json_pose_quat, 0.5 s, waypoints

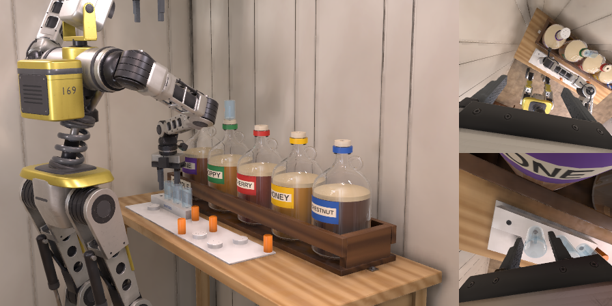R 410 32 82, 0 0 -100, 29 -96 0, 51. L 427 123 671, 0 0 -100, 0 -100 0, 110. Base. Camera -1051 -1481 589, 75 63 -18, 64 -77 -1
{"right": {"position": [0.410, 0.032, 0.082], "rotation": [0.001, -0.989, -0.148, 0.000], "gripper": 0.051}, "left": {"position": [0.427, 0.123, 0.671], "rotation": [0.002, -1.000, 0.000, 0.002], "gripper": 0.110}, "base": [0.000, 0.000, 0.000]}

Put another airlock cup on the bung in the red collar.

{"right": {"position": [0.410, 0.032, 0.080], "rotation": [0.001, -0.989, -0.148, -0.001], "gripper": 0.032}}
